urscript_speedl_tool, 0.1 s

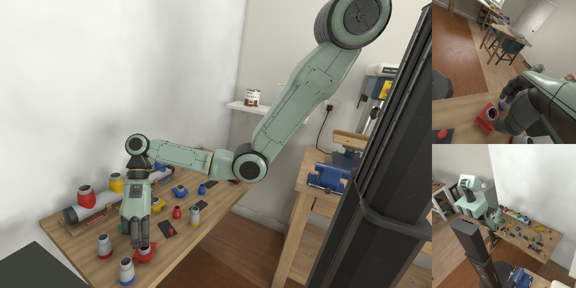R -171 506 468, 0 100 0, 17 0 -99, 47, tips 20 23 148, 31 89 150, 8 89 149, -14 48 79. Base. Camera 610, 4 38 92, 99 -10 0

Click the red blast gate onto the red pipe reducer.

speedl(in_tool([-0.002, 0.001, 0.063, 0.00, 0.00, 0.00]), a=5)
rq_move(150)
set_thumb([0.000, 0.000, 0.000])
set_index([0.000, 0.000, 0.000])
set_middle([0.000, 0.000, 0.000])
set_ring([0.000, 0.000, 0.000])
set_base([0.000, 0.000, 0.00])
